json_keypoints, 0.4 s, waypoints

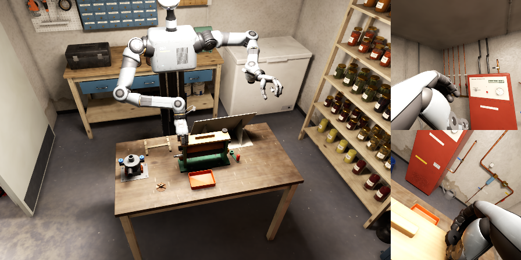R 523 -23 251, 0 0 -100, 100 -7 0, 26, tips 15 23 124, 25 68 124, 6 65 125, -13 42 58. L 590 422 551, 81 -13 -58, -52 -62 -59, 45, tips 17 -16 123, 26 -77 125, 6 -77 125, -13 -40 67. Base. Camera 1579 -203 1288, -73 17 -66, 22 98 1
{"right": {"points": [522.9, -23.1, 370.7, 500.2, -20.8, 250.7, 546.5, -24.3, 250.8], "thumb": [15.0, 23.5, 123.6], "index": [25.4, 67.7, 123.8], "middle": [5.6, 65.1, 125.0], "ring": [-13.4, 41.8, 58.3]}, "left": {"points": [493.1, 437.6, 620.5, 572.9, 401.9, 532.3, 606.5, 442.1, 570.1], "thumb": [17.2, -16.1, 123.4], "index": [26.3, -77.4, 124.7], "middle": [5.6, -77.1, 124.8], "ring": [-13.1, -40.4, 66.8]}, "base": [0.0, 0.0, 0.000]}

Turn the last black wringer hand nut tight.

{"right": {"points": [522.0, -18.5, 370.5, 509.5, -12.9, 250.4, 537.5, -24.7, 250.7], "thumb": [20.0, 41.3, 119.6], "index": [24.5, 61.9, 122.7], "middle": [5.6, 58.2, 121.9], "ring": [-13.6, 41.8, 59.7]}, "left": {"points": [494.2, 439.4, 618.8, 573.9, 403.4, 530.4, 607.7, 443.9, 568.3], "thumb": [17.5, -15.8, 123.2], "middle": [5.6, -77.0, 124.8], "ring": [-13.2, -40.5, 66.0]}, "base": [0.1, 0.0, 0.001]}
